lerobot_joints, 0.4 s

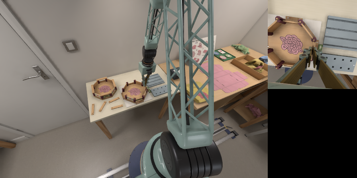R joints 14 40 127 -1 13 -14, 610 -148 96, 0 0 -100, 0 -100 0, 5. Torso joints 163. Camera 51 183 807, 59 -23 -78, -36 -93 0
{"j1.pos": 14.2, "j2.pos": 39.7, "j3.pos": 127.4, "j4.pos": -0.5, "j5.pos": 12.9, "j6.pos": -13.7, "grip.pos": 3, "t1.pos": 162.9}

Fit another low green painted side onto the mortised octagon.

{"j1.pos": 14.2, "j2.pos": 40.0, "j3.pos": 127.4, "j4.pos": -0.6, "j5.pos": 12.5, "j6.pos": -13.6, "grip.pos": 0, "t1.pos": 162.9}
